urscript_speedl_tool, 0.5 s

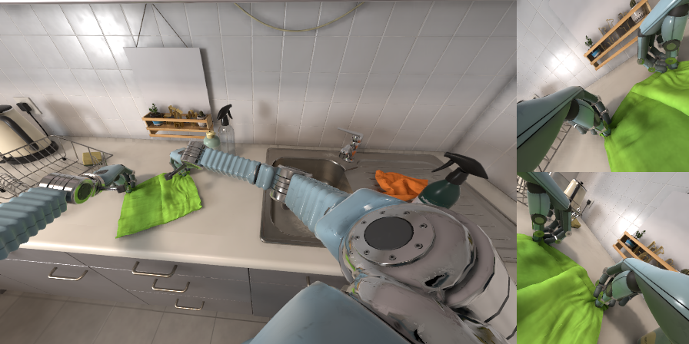R -315 462 544, -7 100 7, -66 -10 75, 0, tips 16 77 127, 26 92 128, 7 94 128, -11 91 123, -28 94 106. L -486 463 456, -3 100 9, 29 9 -95, 1, tips 16 -76 127, 25 -95 128, 7 -93 128, -11 -91 123, -28 -94 106. Camera 481, 0 65 76, 100 0 0

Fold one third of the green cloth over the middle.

speedl(in_tool([0.001, -0.001, 0.001, 0.00, 0.00, 0.00]), a=5) # right
rq_move(255) # right
set_thumb([0.004, 0.033, -0.015]) # right
set_index([-0.005, -0.018, -0.007]) # right
set_middle([-0.002, -0.011, -0.004]) # right
set_ring([0.000, 0.000, 0.000]) # right
set_little([0.000, 0.000, 0.000]) # right
speedl(in_tool([0.000, 0.001, 0.000, 0.00, 0.00, 0.00]), a=5) # left
rq_move(255) # left
set_thumb([0.003, -0.046, -0.015]) # left
set_index([-0.003, 0.014, -0.005]) # left
set_middle([-0.002, 0.012, -0.003]) # left
set_ring([0.000, 0.000, 0.000]) # left
set_little([0.000, 0.000, 0.000]) # left
